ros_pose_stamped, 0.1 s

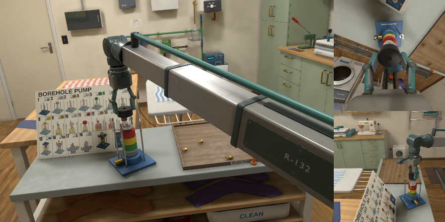R 809 454 234, 0 0 -100, 45 -89 0, 56. Camera -205 356 581, 94 -5 -35, -9 -99 -8
pose: {position: {x: 0.8086, y: 0.4535, z: 0.2342}, orientation: {x: -0.973, y: -0.233, z: 0.000, w: 0.000}}
gripper: {position: 0.0564}

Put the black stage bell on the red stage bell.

pose: {position: {x: 0.8086, y: 0.4536, z: 0.2179}, orientation: {x: -0.973, y: -0.233, z: 0.000, w: 0.000}}
gripper: {position: 0.0512}
